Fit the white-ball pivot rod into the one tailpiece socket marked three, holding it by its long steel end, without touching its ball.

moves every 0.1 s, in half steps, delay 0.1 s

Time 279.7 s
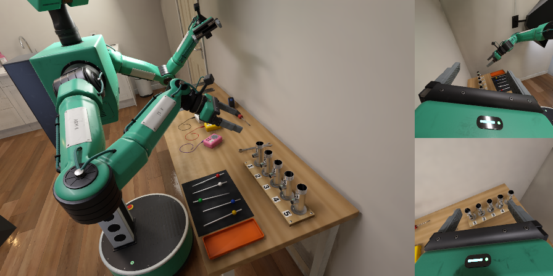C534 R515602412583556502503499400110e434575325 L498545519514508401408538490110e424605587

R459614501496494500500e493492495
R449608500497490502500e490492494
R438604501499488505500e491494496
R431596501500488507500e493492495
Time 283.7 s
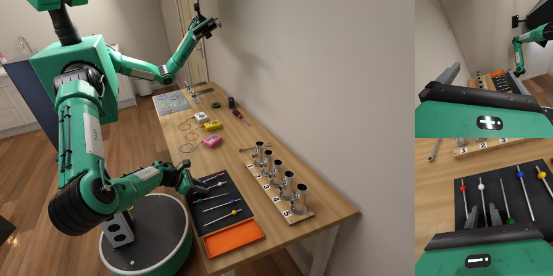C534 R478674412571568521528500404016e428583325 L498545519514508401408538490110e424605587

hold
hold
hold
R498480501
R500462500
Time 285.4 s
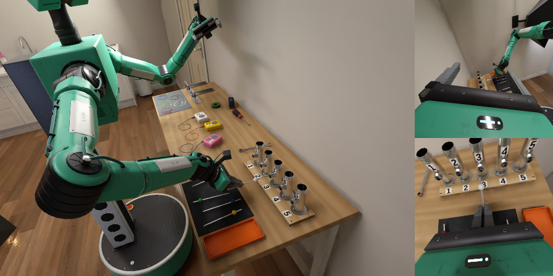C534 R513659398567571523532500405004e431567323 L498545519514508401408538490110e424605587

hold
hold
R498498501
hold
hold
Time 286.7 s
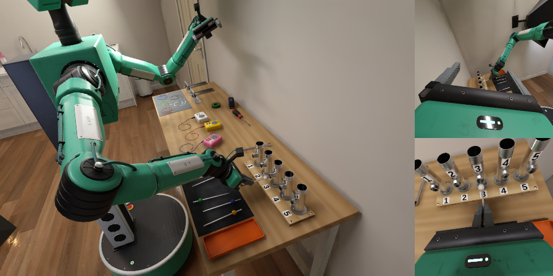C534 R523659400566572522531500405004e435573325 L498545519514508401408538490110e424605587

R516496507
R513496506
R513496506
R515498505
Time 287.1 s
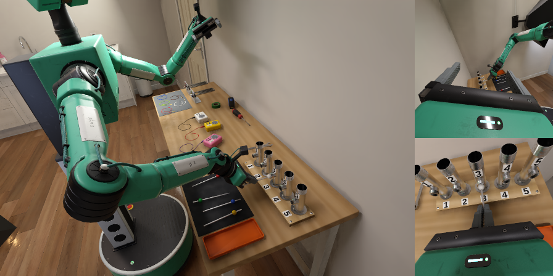C534 R526659401566572521531500405004e436575326 L498545519514508401408538490110e424605587

R513498506
R507498505
R506496503501500497500
hold
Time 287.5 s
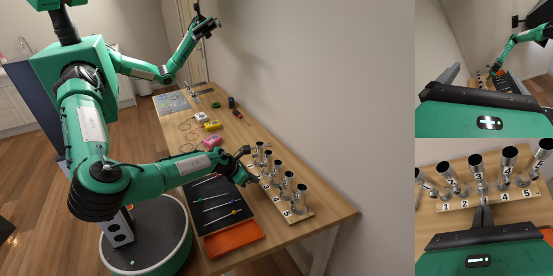C534 R528659401566572521531500405004e437577327 L497545519514508401408538490110e424605587

hold
R505496504501500497526
hold
hold
R498498501
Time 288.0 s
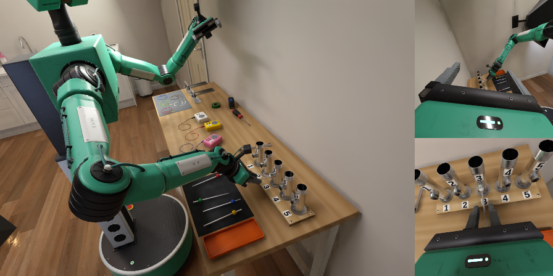C534 R529659402566572521531500405030e438577327 L498545519514508401408538490110e424605587

hold
hold
hold
hold
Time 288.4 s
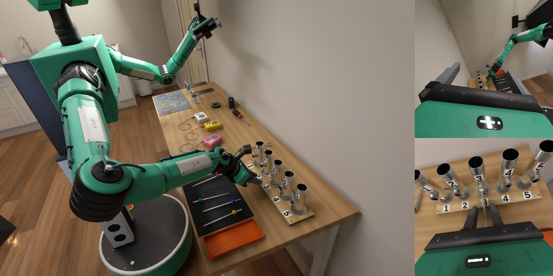C534 R529659402566572522531500405030e438577327 L498545519514508401408538490110e424605587

R485482497500500500540
R471464494500500500540
R456444489499500498540
R448430486499500498540
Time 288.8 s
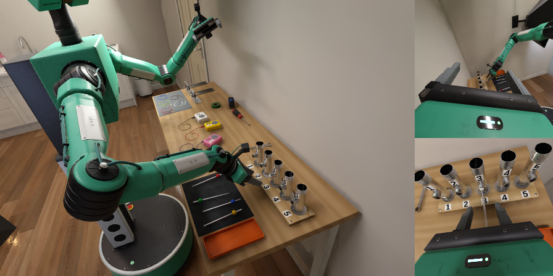C534 R526656401566572521531500405064e436573326 L498545519514508401408538490110e424605587

R445422486500500500528
R451422487
R462438490
R474458495
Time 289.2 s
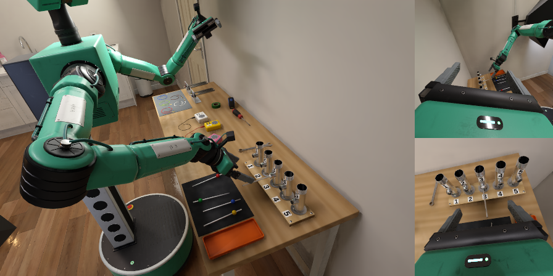C534 R516639397567571521531500405110e429555321 L498545519514507401408538490110e424605587

R485478497
hold
hold
R498498501
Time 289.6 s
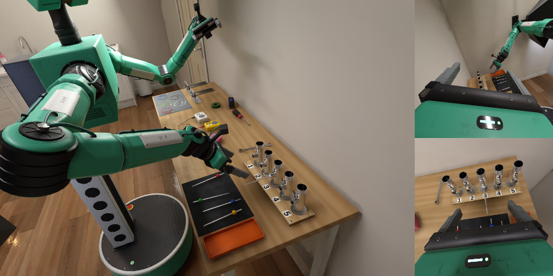C534 R512634396567571521531500405110e426549320 L498545519514508401408538490110e424605587

hold
hold
hold
hold
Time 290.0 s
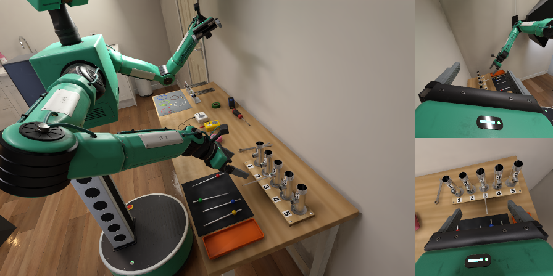C534 R512634396567571521531500405110e426549320 L498545519514508401408538490110e424605587

hold
hold
hold
hold
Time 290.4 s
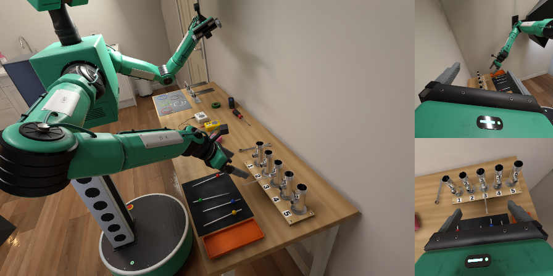C534 R512634396567571521531500405110e426549320 L498545519514508401408538490110e424605587

done
